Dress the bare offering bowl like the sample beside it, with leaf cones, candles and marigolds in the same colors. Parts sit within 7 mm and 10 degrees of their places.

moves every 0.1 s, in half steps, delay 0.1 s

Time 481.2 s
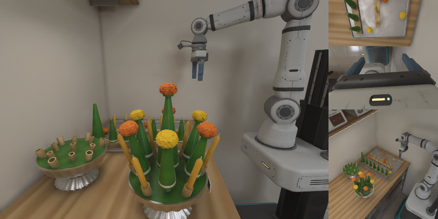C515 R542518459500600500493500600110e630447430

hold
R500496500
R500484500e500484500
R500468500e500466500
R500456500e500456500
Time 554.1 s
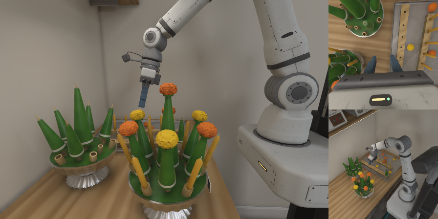C515 R484538399480597488489510599040e568426391

R602510557508512481500
R604510555508512481500
R602514555510512482500
R595526550510512482500
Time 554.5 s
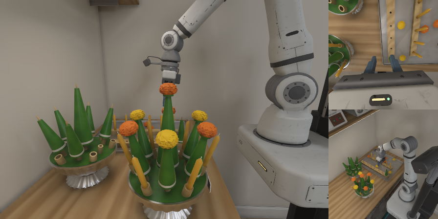C515 R506540411491599495499505600040e578422392

R583538544507510485500
R550544528505506491500
R522542511
R504528501
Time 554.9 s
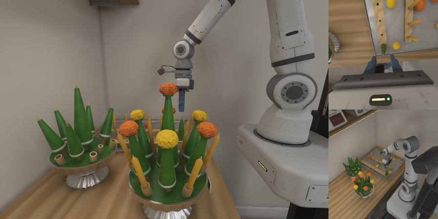C515 R520547419499600500505500600040e581422393

R500510500501500498500
hold
hold
hold
R502522501500500500492
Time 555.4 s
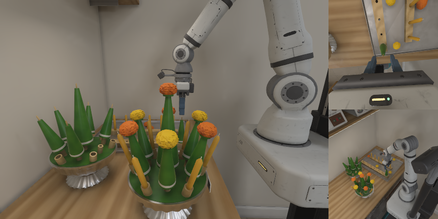C515 R520550419500600500505500600040e579423394

R504544499
R502560501
R500562500
R500552500
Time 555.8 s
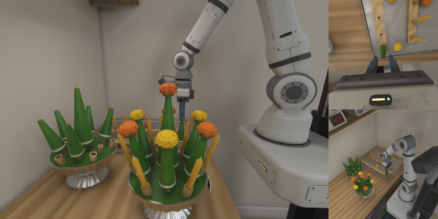C515 R520558419500600500505500600032e572425397

R500534500
R500516500
hold
hold
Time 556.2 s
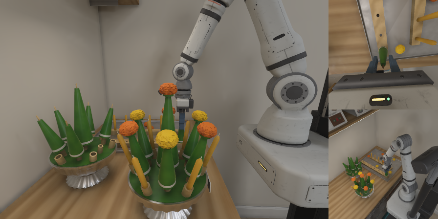C515 R520566419500600500505500600032e565428400

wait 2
R500498500500500500488
hold
R500500500
hold
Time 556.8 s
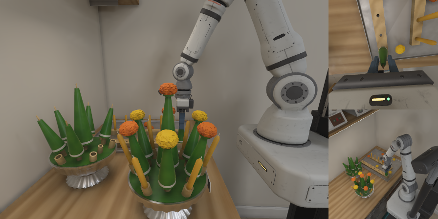C515 R520566419500600500505500600022e565428400

R500488500
R500464500
R492442491500498500500
R477428474501496503500
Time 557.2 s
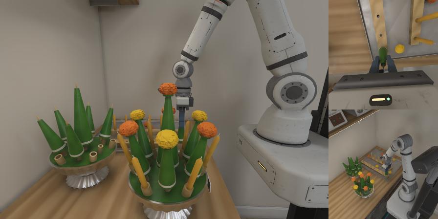C515 R520563419500600500505500600021e568426399

R455430455503492505500
R439442441505490506500
R433456433505488506500
R428466430504486508500
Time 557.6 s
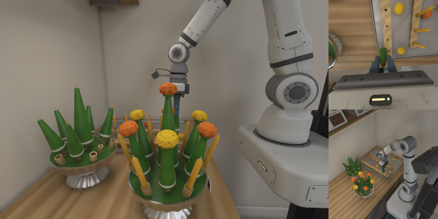C515 R512548410497600502500497600021e576423391

R428470430503486509500
R426470429501488509500
R426470427502488507500
R426470427504486508500
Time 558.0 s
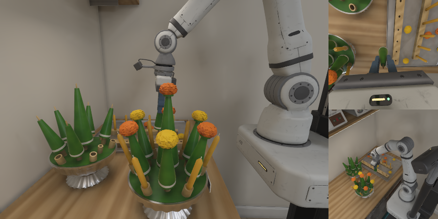C515 R496541395491599505490494599021e573423386

R426470429504486508500
R428470430503488509500
R426472427503488509500
R426472427504486508500
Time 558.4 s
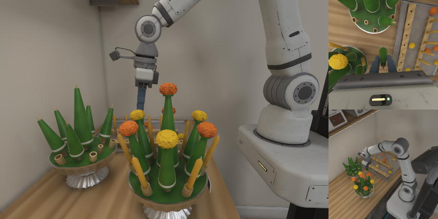C515 R480535379485599507481490598021e567426381

R425482431504486508500
R427498438504488508500
R441516455502492507500
R467530479
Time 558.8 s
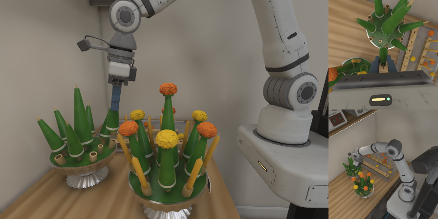C515 R465531364479597509472485595021e558430375

R486528498
R497514501
hold
hold
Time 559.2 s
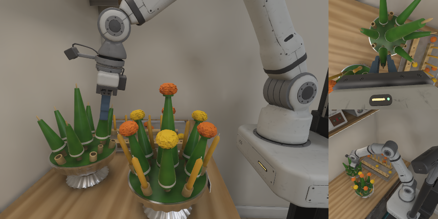C515 R460536361477597509471485595021e552433374

hold
hold
R497506501
R497514503
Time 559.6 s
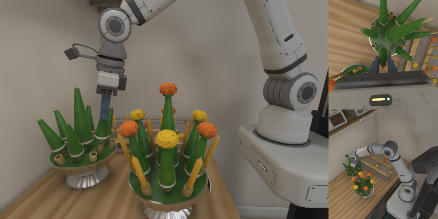C515 R460536361477597508471485595021e552433374

R495518503
R496516501
R497510501
hold
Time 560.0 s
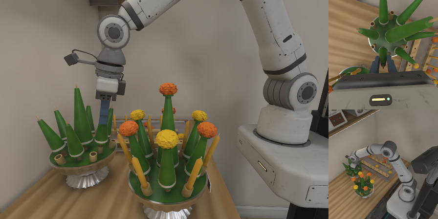C515 R459540361477597508471485595021e550434373

hold
hold
R501508498501500503500
R500516500501500504500
R502516501502500507500
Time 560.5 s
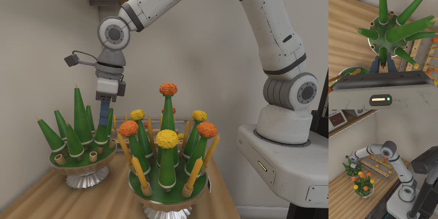C515 R459541362476597509471484595021e550435373

R503512499503500509500
R503506497
hold
hold
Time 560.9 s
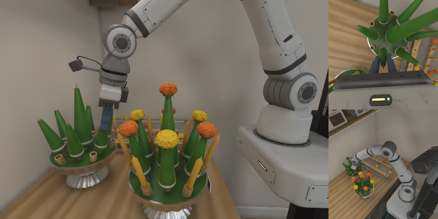C515 R459543361472595510472481594021e551434373

hold
R500500500500500500519
hold
hold
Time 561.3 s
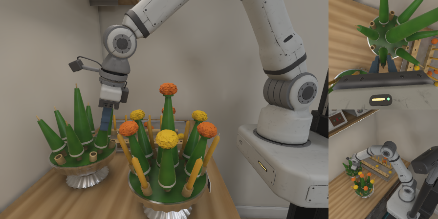C515 R459544361472595510472481594026e551434373

hold
hold
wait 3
R509476499
R517454499
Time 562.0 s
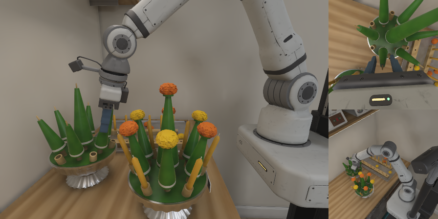C515 R459544361472595510472482594040e550434373

R529438513499500502500
R537438536497498503500
R536460566494498505500
R532488587494500506500
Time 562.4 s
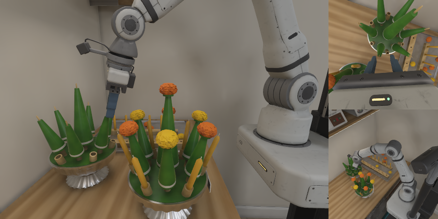C515 R465532365470595509472482594040e561429376

R520508598492500506500
R509512599492498506500
R497514599494498506500
R486516598493498508500
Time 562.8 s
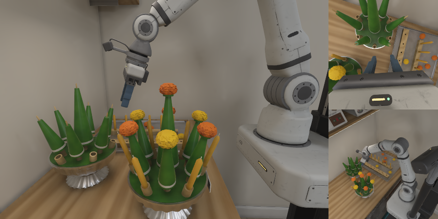C515 R469532385466594503472486595040e567426384

R478520598491498508500
R472520598491498508500
R465520594494498506500
R460520590494500506500
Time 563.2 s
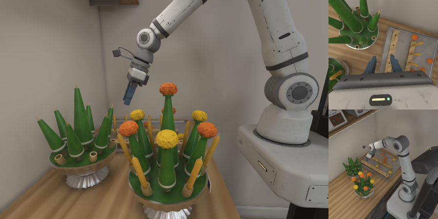C515 R465536406461592497471491595040e562428393

R456522589493500508500
R452524588493498508500
R448524587493498508500
R447524584493498508500
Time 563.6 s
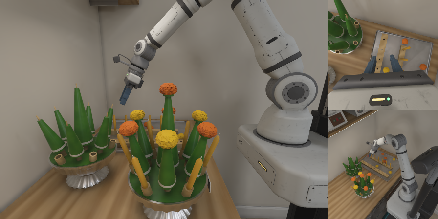C515 R455541425456589491470495595040e553435403

R446526582493498508500
R446530580494500506500
R451540571494500506500
R459550558496500507500
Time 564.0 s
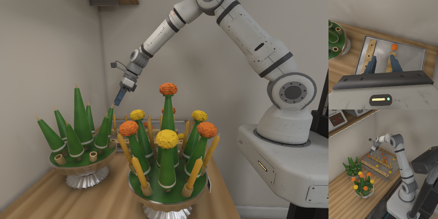C515 R443547443452587486469498595040e542446416

R477550535
R490540512499500502500
R500522500
hold
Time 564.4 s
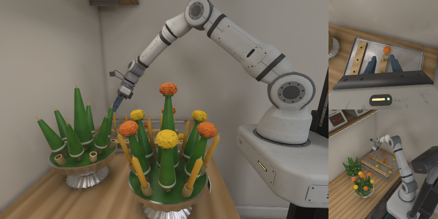C515 R437557451450585484469500595040e535456423

hold
hold
hold
R502516501500500500482
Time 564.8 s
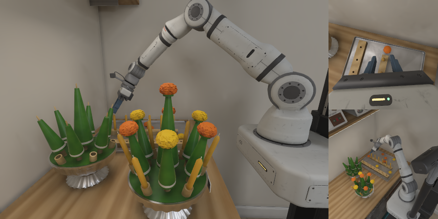C515 R438558451449585484469500595040e535456423

R504534501
R502546501
R502546501
R503536499
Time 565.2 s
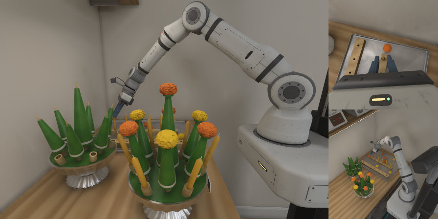C515 R438565451449585484469500595022e533459424

R502526501
R500512500
hold
hold
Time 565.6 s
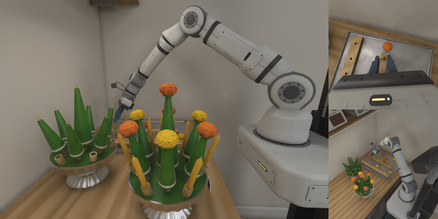C515 R438570451449585484469500595022e531462425

hold
hold
R500500500500500500488
hold
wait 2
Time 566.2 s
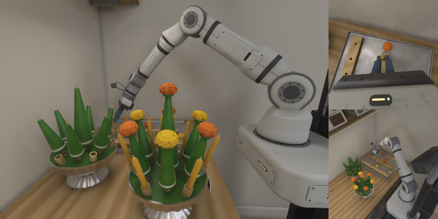C515 R438570451449585484469500595011e531462425

R500486500
R500462500
R503434499
R501410496
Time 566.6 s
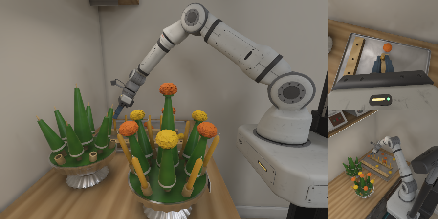C515 R438565451449585484469500595011e532460424

R502396494
R501392490501502498500
R501392484
R501394477501502498500
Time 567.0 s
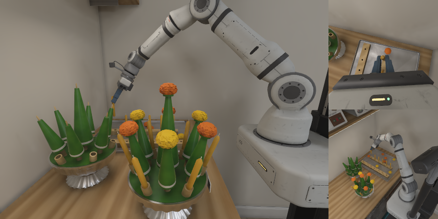C515 R438543449450585485470500595011e539450420

R502398467501504496500
R501402456502506494500
R501410442502506494500
R501422429502508494500
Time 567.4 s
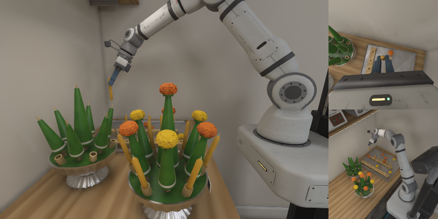C515 R439521441452587487473499596011e546441412

R503438417502510492500
R504456407503510490500
R503476401503510490500
R503492396503512490500
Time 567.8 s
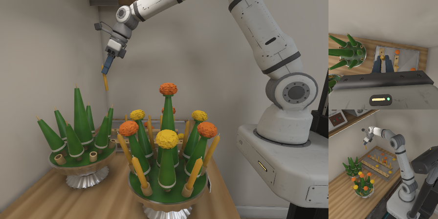C515 R439509423456589492480498598011e551435402

R499504395505512491500
R495512394505512491500
R486518397504512489500
R474522402504512489500
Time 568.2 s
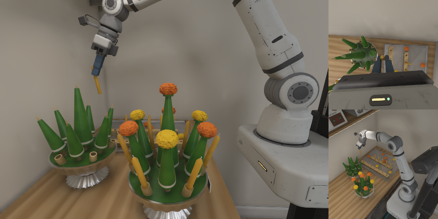C515 R439510400462592499489496599011e552433392

R459526408503512490500
R450526411503512490500
R442528417503512490500
R431530424503512490500
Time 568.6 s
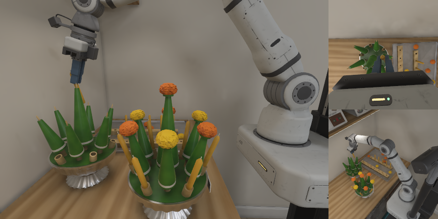C515 R430515380470595505498494600011e541440383

R427534431502510492500
R425542439502510492500
R438556451502508494500
R456576467501506496500
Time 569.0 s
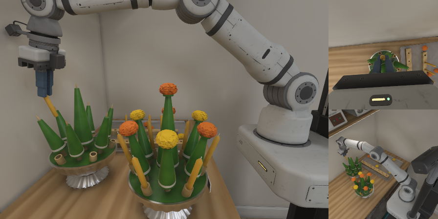C515 R415524366477597510505491599011e523460374

R475576486
R490560497
R499536502
hold
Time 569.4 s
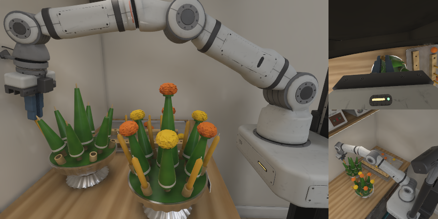C515 R410539363478597511507491599011e514473371

R502502501
hold
hold
hold
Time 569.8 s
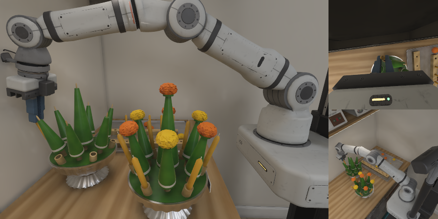C515 R410539363478597510507491599011e515472371

R504508501501502496500
R508516502
R508520500501500496500
R508516500
